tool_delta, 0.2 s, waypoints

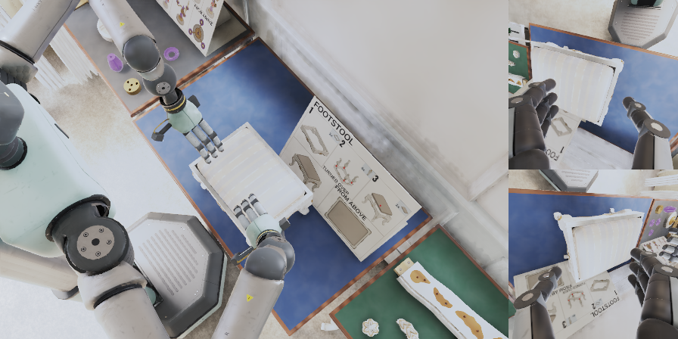R -57 1067 281, -15 84 52, -60 -49 63, 104, tips 0 -59 146, 23 63 147, 0 63 147, -23 63 147. L -225 1074 507, 22 94 -25, -68 33 65, 102, tips 0 56 147, 23 -63 146, 0 -63 147, -23 -63 147. Base. Camera 1379, -7 93 37, 100 7 0

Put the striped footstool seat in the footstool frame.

R500484477510515504504t500495499i500500500m500500500r500500500 L503543463509514509508t500508498i500500500m500500500r500500500 B500500501
